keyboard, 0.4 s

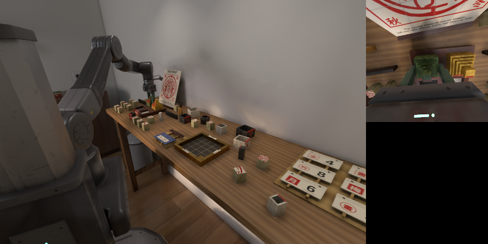R -240 340 1153, 0 100 1, 55 0 -83, 58. Base. Camera 396, -2 41 91, 100 6 0

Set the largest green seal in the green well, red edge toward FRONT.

> f11 x10
